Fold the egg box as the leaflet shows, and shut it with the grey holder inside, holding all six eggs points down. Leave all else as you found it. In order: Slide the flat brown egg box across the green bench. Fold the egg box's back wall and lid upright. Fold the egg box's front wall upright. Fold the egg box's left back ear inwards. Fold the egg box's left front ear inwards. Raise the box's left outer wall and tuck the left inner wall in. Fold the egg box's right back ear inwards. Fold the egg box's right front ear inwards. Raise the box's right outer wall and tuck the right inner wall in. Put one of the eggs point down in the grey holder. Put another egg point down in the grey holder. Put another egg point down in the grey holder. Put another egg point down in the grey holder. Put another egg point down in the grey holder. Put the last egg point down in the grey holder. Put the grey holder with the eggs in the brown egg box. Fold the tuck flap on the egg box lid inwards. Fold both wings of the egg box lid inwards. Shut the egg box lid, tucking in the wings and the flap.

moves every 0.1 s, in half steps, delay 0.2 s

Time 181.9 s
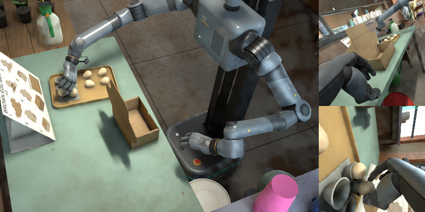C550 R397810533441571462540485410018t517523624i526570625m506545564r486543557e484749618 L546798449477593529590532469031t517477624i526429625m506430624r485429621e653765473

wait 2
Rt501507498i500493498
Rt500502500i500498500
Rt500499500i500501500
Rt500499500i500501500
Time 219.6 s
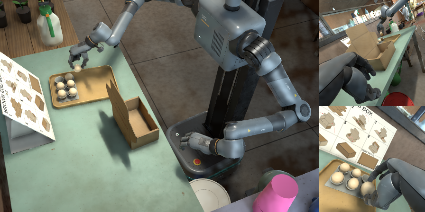C550 R412795561488598486401487491017t516524623i525569625m506545564r487542556e492739647 L546798450477593529590532469031t517477624i526429625m506430624r485429621e653766474

R453500501483530483500
R455502503483530483500
R455502503483530483500
R456500501485528484500
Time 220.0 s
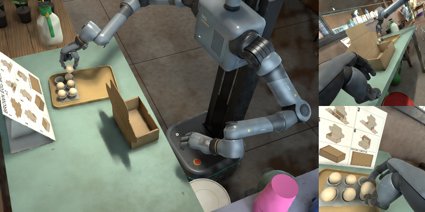C550 R402795560497597475401501514017t516524623i525569625m506545564r487542556e489743639 L546798450477593529590532469031t517477624i526429625m506430624r485429621e653766474

R456500501485528484500
R455502500482530484500
R459502501484528485500
R475502502492518491500
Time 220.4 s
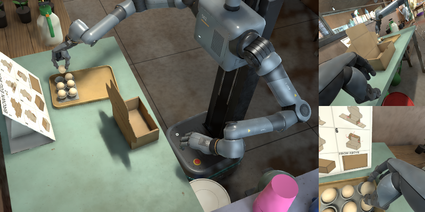C550 R392796560503593463407517534017t516524623i525569625m506545564r487542556e485744630 L546798450477593529590532469031t517477624i526429625m506430624r485429621e653766474

R490498502497506497500
R500498500
hold
R500504500
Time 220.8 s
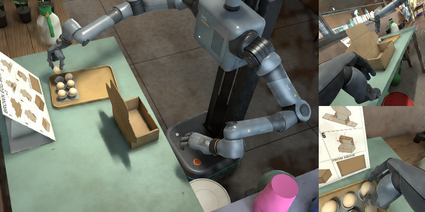C550 R388796560505590457413525542017t516524623i525569625m506545564r487542556e483744623 L546798449477593529590532469031t517477624i526429625m506430624r485429621e653766474

R499530501
R499556501e504516490
R500562500e503516487
R500552500
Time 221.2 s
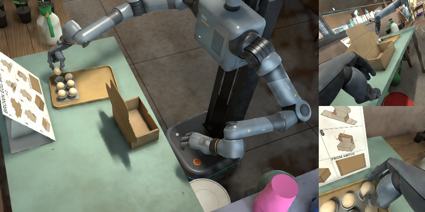C550 R388800560504590457413524542017t516524623i525569625m506545564r487542556e483745622 L546798449477593529590532469031t517477624i526429625m506430624r485429621e653766474

R501540501
R503530500
R500514500
R500504500
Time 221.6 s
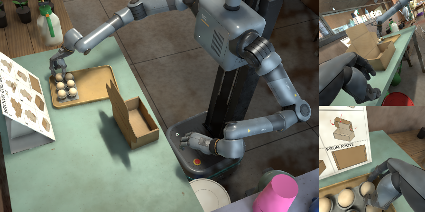C550 R388811560504590457413524542017t516524623i525569625m506545564r487542556e484749620 L546798449477593529590532469031t517477624i526429625m506430624r485429621e653766474

hold
hold
hold
hold
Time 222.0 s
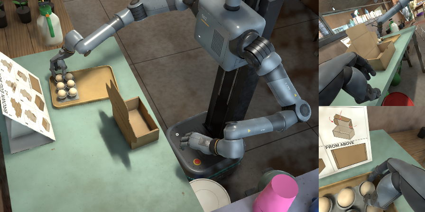C550 R388812560504590457413524542017t516524623i526569625m506545564r487542556e484750619 L546798449477593529590532469031t517477624i526429625m506430624r485429621e653766474

hold
R500500503t503511498r500501500
hold
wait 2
Rt500505499i499495499
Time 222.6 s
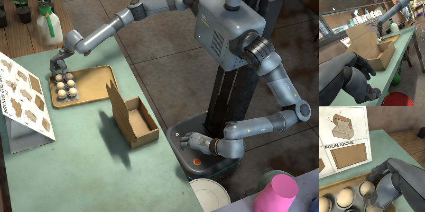C550 R388812560504590457413524542017t517524624i526569625m506545564r486542556e484750619 L546798449477593529590532469031t517477624i526429625m506430624r485429621e653766474

R500500500t499500500i500499500
Rt500499500i500501500
Rt500498500i500502500
Rt500498500i500502500
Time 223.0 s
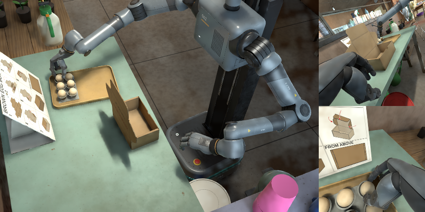C550 R388812560504590457413524542018t517523624i526570625m506545564r486543556e484750619 L546798449477593529590532469031t517477624i526429625m506430624r485429621e653766474

Rt500497500i500503500m500500501
Rt500494500i501506500m500499505r500498504
Rm500500506r500499505
Rm500500506r500500506
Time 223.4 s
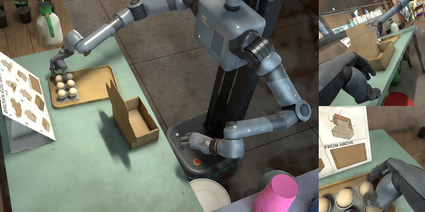C550 R388812560504590457413524542021t517521624i526572625m506545564r486543556e484750619 L546798450477593529590532469031t517477624i526429625m506430624r485429621e653766474

Rm500500506r500499506
Rr500499505
Rm500499504
Rr500500502
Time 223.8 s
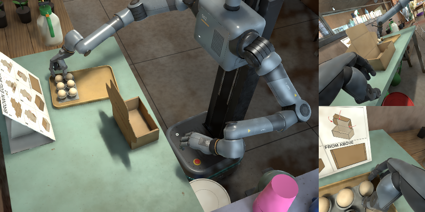C550 R388812560504590457413524542028t517516624i526577625m506545571r487541563e484750619 L546798450477593529590532469031t517477624i526429625m506430624r485429621e653766474

hold
R500486500
R500460500
R500440500
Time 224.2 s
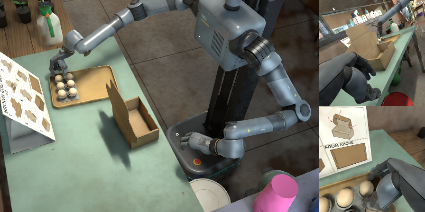C550 R388812560504590457413524542028t517516624i526577625m506543575r487541567e484750619 L546798450477593529590532469031t517477624i526429625m506430624r485429621e653766474

R501434501
R503450497503492503500
R502476494505478507500
R504498493508468509500
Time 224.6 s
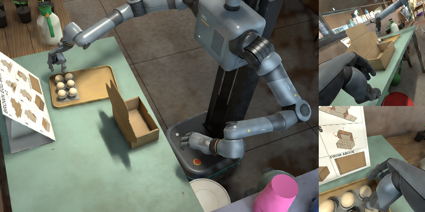C550 R388799560504590457412524542028t517516624i526577625m506543575r487541567e484746622 L546798450477593529590532469031t517477624i526429625m506430624r485429621e653766474

R502502494508464509500
R505500491506464511500
R506500490506464511500e501492514
R505500491508464512500
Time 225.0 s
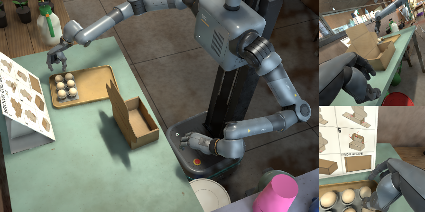C550 R389798559507593463403516521028t517516624i526577625m506543575r487541567e484745624 L546798450477593529590532469031t517477624i526429625m506430624r485429621e653766474

R504498493508464512500
R505502491506464511500
R505500491506466511500
R505500494506466511500
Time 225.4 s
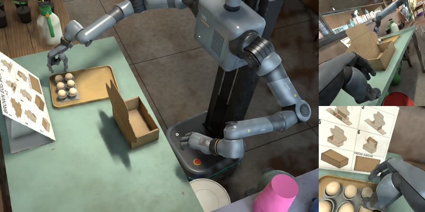C550 R390798557508595471400506494028t517516624i526577625m506543575r487541567e484744627 L546798450477593529590532469031t517477624i526429625m506430624r485429621e653766474

R507500493508464509500
R505500491508464509500
R504500490506464511500
R505502491506464511500
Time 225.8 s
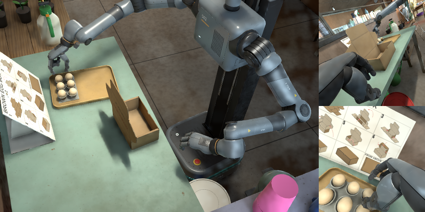C550 R391799555507597478405500469028t517516624i526577625m506543575r487541567e484743628 L546798450477593529590532469031t517477624i526429625m506430624r485429621e653766474

R507500493508464512500
R507500493508466512500
R507500493506466511500
R506500490508464509500
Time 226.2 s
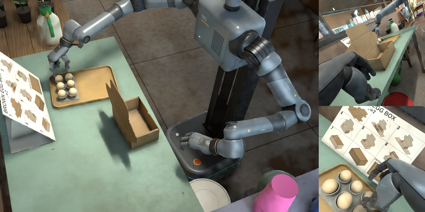C550 R392799554503599484417494444028t517516624i526577625m506543575r487541567e483742627 L546798450477593529590532469031t517477624i526429625m506430624r485429621e653766474

R505500491509464511500
R507500493506464511500
R507502493506464511500
R507500493509464511500
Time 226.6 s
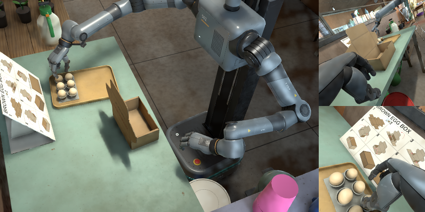C550 R393799552499600490435492424028t517516624i526577625m506543575r487541567e483741625 L546798449477593529590532469031t517477624i526429625m506430624r485429621e653766474

R507500493509464511500
R505500491506464511500
R507502493506466511500
R507500493508466509500e494490479
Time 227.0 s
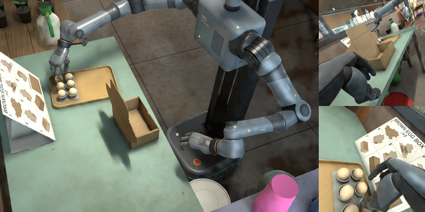C550 R395799550492600494459492409028t517516624i526577625m506543575r487541567e482741622 L546798450477593529590532469031t517477624i526429625m506430624r485429621e653766474

R508500491509464511500
R507500493508464512500
R507502493506464511500
R507502493508464509500
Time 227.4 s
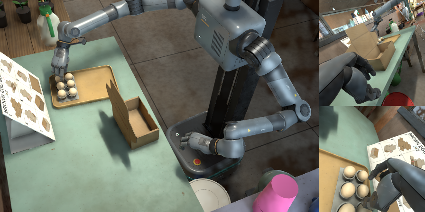C550 R396800549485599497485494401028t517516624i526577625m506543575r487541567e481740617 L546798450477593529590532469031t517477624i526429625m506430624r485429621e653766474

R507502493509466511500
R505500494506474508500
R503500497502486504500
hold
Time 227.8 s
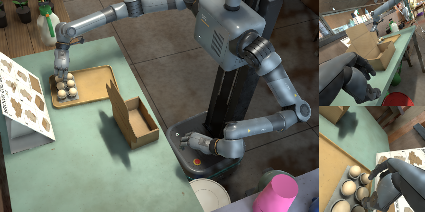C550 R397800547478597497512500401028t517516624i526577625m506543575r487541567e480740612 L546798449477593529590532469031t517477624i526429625m506430624r485429621e653766474

hold
hold
R500528503501502499500t500501500i500499500
R500554503t500505499i500495499m500500499r500500499
R501558501t500502500i500497500m500501500r500499500
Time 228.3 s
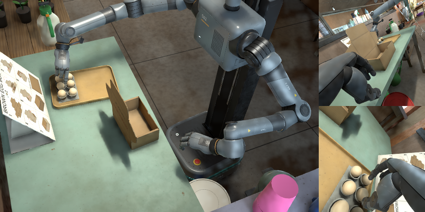C550 R397800547477597496515500401028t517516624i526577625m506543575r487541567e480740610 L546798450477593529590532469031t517477624i526429625m506430624r485429621e653766474

R500546500t500502500i500498500
R500540500t500505500i500495500m500500499r500500499
R501532499t499500500i500499500m500499500r500501500
R501518499t500504499i500495499m500500499r500501499
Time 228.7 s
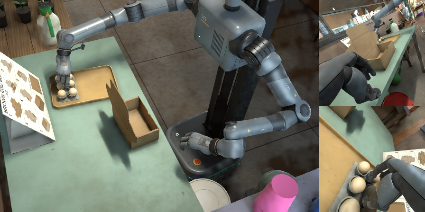C550 R397812547478597497515500401024t517519623i526574625m506544575r487540567e481743603 L546798450477593529590532469031t517477624i526429625m506430624r485429621e653766474

Rt500499500i500502500m500500501r500500501
hold
hold
Rt500504500i500496500
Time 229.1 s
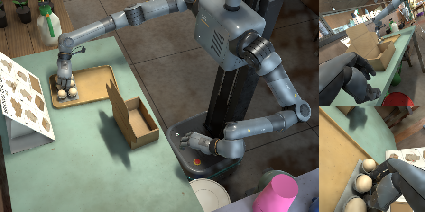C550 R397815547478597497515500401019t517522623i526570624m506544574r487541566e481744600 L546798449477593529590532469031t517477624i526429625m506430624r485429621e653766474

hold
hold
Rt500503500i500496500
Rt500503500i500496500
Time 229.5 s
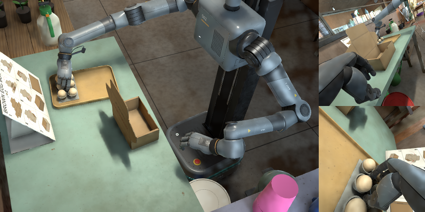C550 R397815547478597497515500401016t517524623i526569625m506544575r487540567e481744600 L546798449477593529590532469031t517477624i526429625m506430624r485429621e653766474

Ri500501500
Rt500503500
Rt500503500
Rt500503500
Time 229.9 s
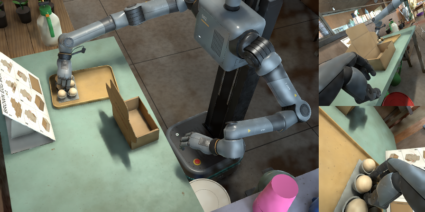C550 R397815547478597497515500401013t517527623i525567625m506544575r487540567e481744600 L546798449477593529590532469031t517477624i526429625m506430624r485429621e653766474

Rt500503500
R500500500t500503500
Rt500503500
Rt500503500
Rt500503500
Rt500504500
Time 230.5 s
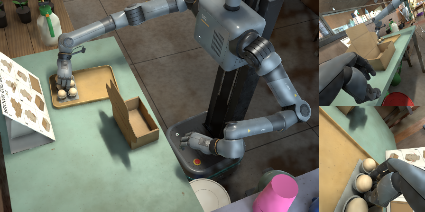C550 R397815547478597497515500401009t517531623i526570625m506544575r487540567e481743600 L546798450477593529590532469031t517477624i526429625m506430624r485429621e653766474

hold
Rt500504500
Rt501505500
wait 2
Rt501505498i500495499m500500499r500500499
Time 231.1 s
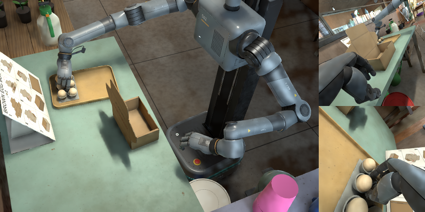C550 R397815547478597497515500401006t516535624i526570625m506544575r487540567e481743600 L546798450477593529590532469031t517477624i526429625m506430624r485429621e653766474

Rt501509497i499490498m500500497r500500497
Rt502513495i499486496
Rm500500497r500500497
R500500500500502500500t501513495i499487496m500500497r500500497
R499498501500508500500t501510496i499491497m500500497r500500497
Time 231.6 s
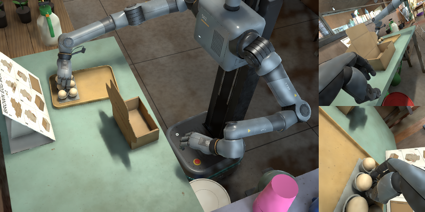C550 R397815547478597497514500401001t517538623i525567624m506544573r487540564e481744600 L546798450477593529590532469031t517477624i526429625m506430624r485429621e653766474

R497498500500510500500t501505498i500496499m500500497r500500497
R497496500499510501500t502504499m500500497r500500497
R497498500499512501500m500500497
R500498500500512500500i500495499m500500497r500501497
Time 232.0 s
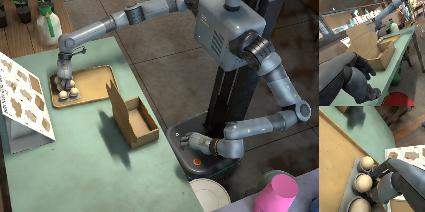C550 R397816547478597498510500401000t516539622i525566624m506544569r487540561e481745603 L546798450477593529590532469031t517477624i526429625m506430624r485429621e653766474

R500498500500512500500
R499498499500512500500m500500497e501496520
R500488500500508500500m500501498r500501499
R500472500
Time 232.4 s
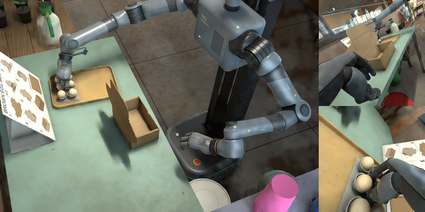C550 R397815547477597500501500400000t516538623i525566624m506544566r487541558e482746608 L546798449477593529590532469031t517477624i526429625m506430624r485429621e653766474

R500456500
R500444500t501507498i500494499r500501500
R501440501t500506498i499493498
R501444501t501507498i500494498
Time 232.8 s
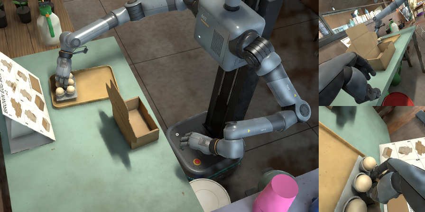C550 R396811547477597501498500400000t517540622i525565624m506545564r487542557e481744612 L546798450477593529590532469031t517477624i526429625m506430624r485429621e653766474

R500442500t499494503i500504502m500499511r500498510
R500440500t499496503i500503503
R501452499t499497502
R500476500i500497500
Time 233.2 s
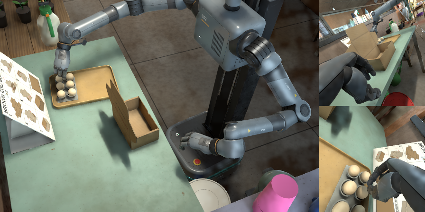C550 R396796547477597501498500400000t517543622i525561624m506544569r487541561e480738617 L546798450477593529590532469031t517477624i526429625m506430624r485429621e653766474

Ri499494500m500500501
Ri499494500
Ri499495500
Rt500489500i500504499
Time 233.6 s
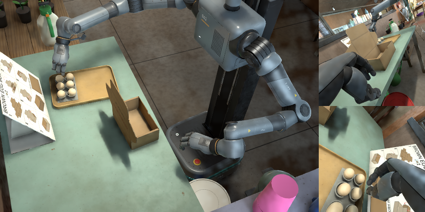C550 R397791547477597501498500400000t516542623i525560625m506544574r487541567e480737618 L546798450477593529590532469031t517477624i526429625m506430624r485429621e653766474

Rt500484500i501511499
Rt500480500i501516500
Rt500485500i501513500
hold
